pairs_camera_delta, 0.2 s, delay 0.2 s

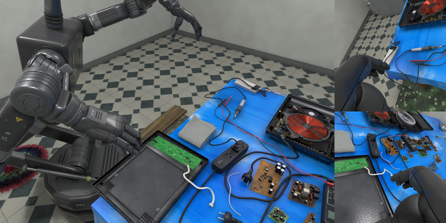R -136 81 551, 0 69 73, 100 -4 5, 96, tips 15 -12 123, 21 106 124, 4 106 125, -13 107 122, -28 104 102. L 79 -317 932, 0 78 63, -99 6 -8, 96, tips 15 12 123, 21 -106 124, 4 -106 125, -13 -107 122, -28 -104 102. Camera 667, 0 -78 -63

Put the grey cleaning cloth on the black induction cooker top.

R: position x=+21 y=+47 z=+22 rotation rx=+7.4 ry=-1.0 rz=-0.1 | L: position x=+0 y=-1 z=-1 rotation rx=+0.0 ry=+0.1 rz=-0.1
